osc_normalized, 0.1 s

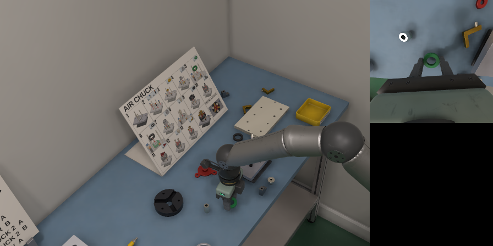R 530 308 30, 0 0 -100, 52 -85 0, 42. Base. Camera -197 790 1256, 64 -31 -70, -51 -85 -9

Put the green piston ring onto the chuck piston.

[0.023, -0.032, 0.121, 0.001, -0.002, -0.014, 0.44, 0.000, 0.000, 0.000]
